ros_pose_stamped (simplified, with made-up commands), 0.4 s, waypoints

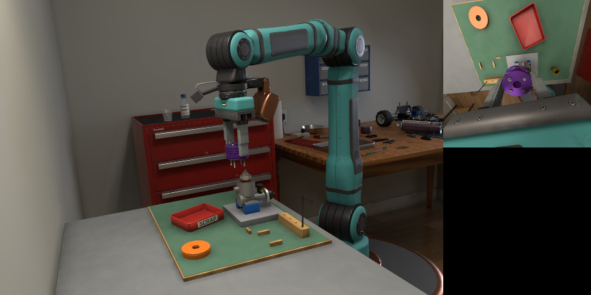R 525 258 189, 0 0 -100, 16 -99 0, 53. Camera 803 1072 372, -28 -94 -20, -95 30 -8
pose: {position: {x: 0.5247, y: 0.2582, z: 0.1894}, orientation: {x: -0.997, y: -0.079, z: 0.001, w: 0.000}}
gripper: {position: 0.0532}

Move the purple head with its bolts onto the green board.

pose: {position: {x: 0.5776, y: 0.3035, z: 0.0926}, orientation: {x: -1.000, y: 0.001, z: -0.002, w: -0.001}}
gripper: {position: 0.0446}
